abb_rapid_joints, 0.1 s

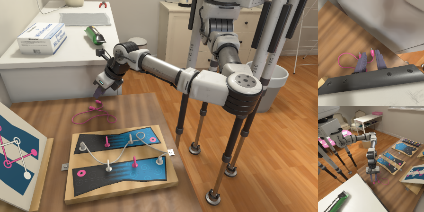R joints -46 81 92 130 105 62 -11, 621 -242 54, 16 -53 -83, -96 -28 -1, 26. Torso joints 594. Base. Camera 1027 369 505, -64 -50 -58, -65 76 6
MoveAbsJ [-45.9,80.8,91.8,130.0,104.8,61.5,-11.4], vmax, fine, tool0;
g_MoveTo 25.6;
Set_torso [594.1];
Set_base [0.0,0.0,0.0];

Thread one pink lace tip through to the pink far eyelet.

MoveAbsJ [-45.8,80.0,92.2,130.1,106.0,60.6,-12.0], vmax, fine, tool0;
Set_base [0.1,-0.1,0.0];
